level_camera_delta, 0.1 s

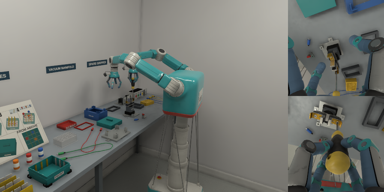R -81 399 1871, -1 100 -1, 85 1 52, 23, tips 0 -15 123, 20 0 122, 0 21 122, -18 0 122. L -227 420 1736, 0 100 0, -100 0 4, 60, tips 0 37 123, 95 0 110, 0 -36 123, -93 0 111. Base. Camera 1549, 1 27 96, 100 -4 0

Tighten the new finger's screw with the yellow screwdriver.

R499503501500560499485t502530479i458499464m509460468r536499470 L500500500500500500501t500500500i501500499m500500500r497500497 B500500500
